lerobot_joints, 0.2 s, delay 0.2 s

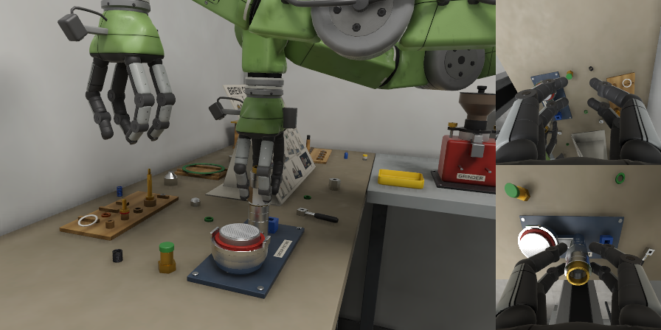R joints -48 0 65 39 133 130 -107, 399 154 108, 0 0 -100, 31 -95 0, 32, tips 18 -24 147, 18 24 147, -18 24 147, -18 -24 146. L joints 18 -9 85 41 110 159 -85, 495 332 211, 0 0 -100, 100 5 0, 32, tips 18 24 146, 18 -24 147, -18 -24 146, -18 24 147. Torso joints 794. Base. Camera 63 663 287, 56 -79 -22, -81 -58 3
{"right_j1.pos": -47.9, "right_j2.pos": -0.1, "right_j3.pos": 64.6, "right_j4.pos": 39.1, "right_j5.pos": 132.6, "right_j6.pos": 130.4, "right_j7.pos": -107.2, "right_grip.pos": 25, "right_thumb_x.pos": 18.4, "right_thumb_y.pos": -23.6, "right_thumb_z.pos": 146.7, "right_index_x.pos": 18.4, "right_index_y.pos": 24.1, "right_index_z.pos": 146.6, "right_middle_x.pos": -18.4, "right_middle_y.pos": 23.8, "right_middle_z.pos": 146.7, "right_ring_x.pos": -18.4, "right_ring_y.pos": -23.6, "right_ring_z.pos": 146.4, "left_j1.pos": 17.7, "left_j2.pos": -9.0, "left_j3.pos": 84.7, "left_j4.pos": 41.2, "left_j5.pos": 109.8, "left_j6.pos": 159.3, "left_j7.pos": -84.8, "left_grip.pos": 25, "left_thumb_x.pos": 18.4, "left_thumb_y.pos": 24.0, "left_thumb_z.pos": 146.5, "left_index_x.pos": 18.4, "left_index_y.pos": -23.8, "left_index_z.pos": 146.5, "left_middle_x.pos": -18.4, "left_middle_y.pos": -23.6, "left_middle_z.pos": 146.4, "left_ring_x.pos": -18.4, "left_ring_y.pos": 23.5, "left_ring_z.pos": 146.8, "t1.pos": 794.5, "forward.pos": 0.0, "left.pos": 0.0, "turn_left.pos": 0.0}

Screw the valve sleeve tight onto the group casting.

{"right_j1.pos": -47.9, "right_j2.pos": -0.5, "right_j3.pos": 66.8, "right_j4.pos": 35.8, "right_j5.pos": 134.2, "right_j6.pos": 127.8, "right_j7.pos": -116.5, "right_grip.pos": 25, "right_thumb_x.pos": 18.2, "right_thumb_y.pos": -23.5, "right_thumb_z.pos": 146.1, "right_index_x.pos": 18.4, "right_index_y.pos": 24.1, "right_index_z.pos": 146.8, "right_middle_x.pos": -18.4, "right_middle_y.pos": 24.4, "right_middle_z.pos": 146.4, "right_ring_x.pos": -18.4, "right_ring_y.pos": -23.5, "right_ring_z.pos": 146.4, "left_j1.pos": 17.7, "left_j2.pos": -8.9, "left_j3.pos": 83.2, "left_j4.pos": 42.7, "left_j5.pos": 109.4, "left_j6.pos": 159.8, "left_j7.pos": -85.2, "left_grip.pos": 25, "left_thumb_x.pos": 18.6, "left_thumb_y.pos": 24.7, "left_thumb_z.pos": 146.8, "left_index_x.pos": 18.4, "left_index_y.pos": -23.9, "left_index_z.pos": 147.2, "left_middle_x.pos": -18.4, "left_middle_y.pos": -23.6, "left_middle_z.pos": 146.7, "left_ring_x.pos": -18.4, "left_ring_y.pos": 23.8, "left_ring_z.pos": 146.8, "t1.pos": 797.7, "forward.pos": 0.2, "left.pos": 0.0, "turn_left.pos": 0.0}
